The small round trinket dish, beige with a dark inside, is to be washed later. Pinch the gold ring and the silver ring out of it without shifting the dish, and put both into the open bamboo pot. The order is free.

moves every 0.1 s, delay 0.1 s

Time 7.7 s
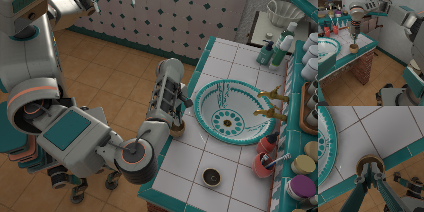C554 R518705384516598487436500423002e486640311 L452639483527538412404507474144e392682566

hold
hold
hold
R501510500
R503520499
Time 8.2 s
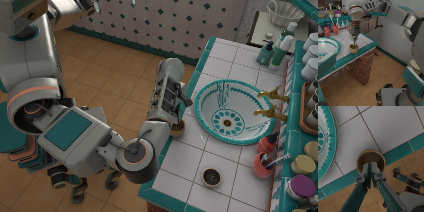C554 R517705386514598489437500423002e487641311 L452639483527538412404507474144e392682566

R504533498
R504539498
R502539498
R501534499
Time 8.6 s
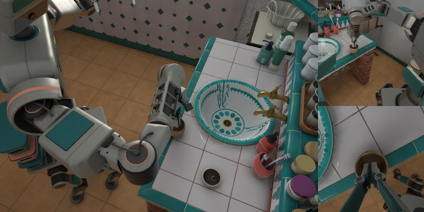C554 R519713385513598488437499423002e487645312 L453639483527538412404507474144e392682566

R501526499
R500519500
R500511500
R500505500
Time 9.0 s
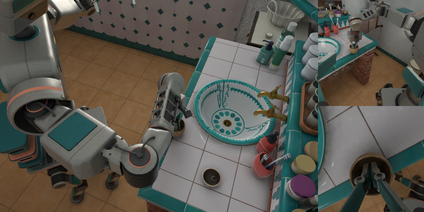C554 R519722385513598488436500423002e487649312 L452639483527538412404507474144e392682566

hold
hold
R500503499500500500510
R500503499500500500507
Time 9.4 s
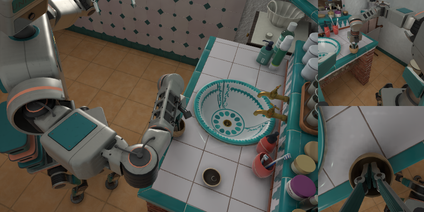C554 R519723385514598489437500423002e487650312 L452639483527538412404507474144e392682566

hold
hold
R500501499
R500493499
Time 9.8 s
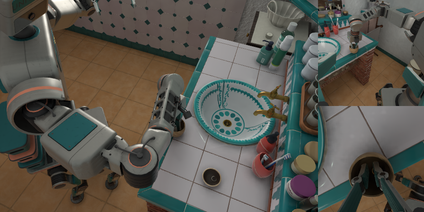C554 R519723385514598489436500423013e487650312 L452639483527538412404507474144e392682566

R500482499
R500464499496502497500e501477504
R501450497492504493496e503466511
R508451485488507490500
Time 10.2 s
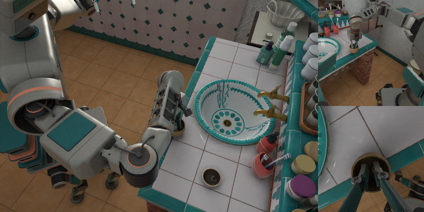C554 R519717385515598487436500423013e487648311 L452639483527538412404507474144e392682566

R517462470485508487500
R524479457484509487500
R527491451483509486500
R528500451483510486500
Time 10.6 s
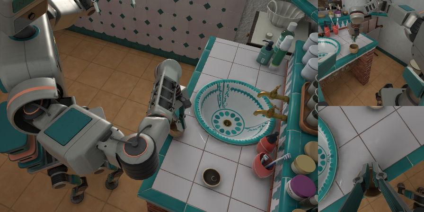C554 R524705376526592471429498429008e487638313 L452639483527538412404507474144e392682566

R528505451482510485500
R528509451482510485500
R529512450482509485500e502493506
R529514450483509486500e503494508
